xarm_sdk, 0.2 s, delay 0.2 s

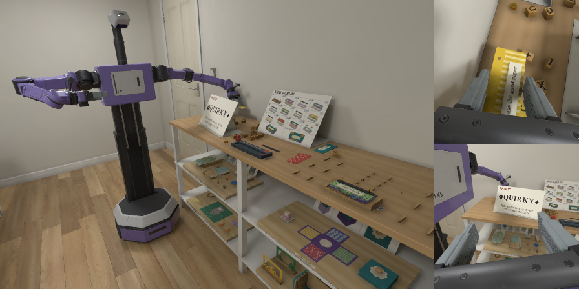R 371 -202 327, -18 98 -7, 95 19 23, 94. L 249 800 115, 69 5 -72, 6 -100 0, 55. Base. Camera 1777 -375 505, -80 49 -35, 54 84 -5
right.set_servo_cartesian([371.2, -202.1, 327.2, 106.8, -76.1, 174.1])
right.set_gripper_position(850)
left.set_servo_cartesian([248.7, 799.8, 115.1, -179.8, -43.9, 3.6])
left.set_gripper_position(497)
base.move(0.0, 0.0, 0.0)

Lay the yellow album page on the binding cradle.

right.set_servo_cartesian([371.3, -202.2, 327.1, 106.8, -76.1, 174.0])
left.set_servo_cartesian([273.9, 766.2, 225.8, -180.0, -44.0, 3.5])
left.set_gripper_position(406)
base.move(-0.1, 0.0, 0.0)
